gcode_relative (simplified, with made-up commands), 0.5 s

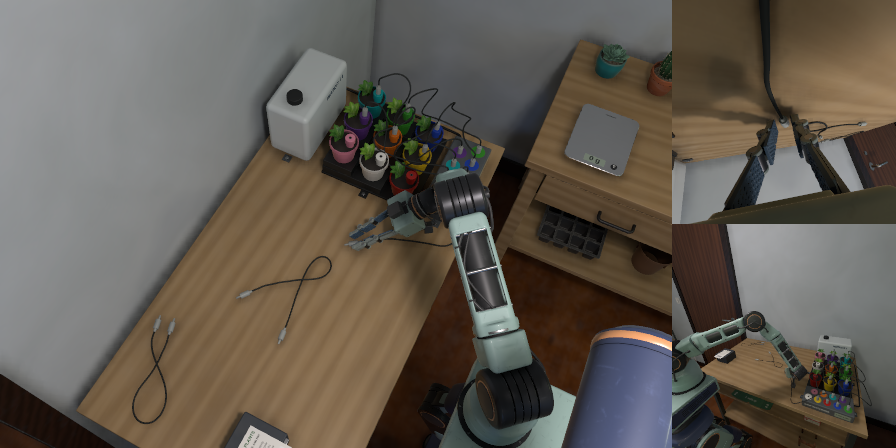R 484 -330 24, 62 47 -63, -61 80 1, 24. Base. Camera 179 416 1511, 22 -44 -87, -89 -46 0

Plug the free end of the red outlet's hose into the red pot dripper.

G91 G1 X1.0 Y0.7 Z-1.3 A0.0 B0.0 C0.0 S0.4
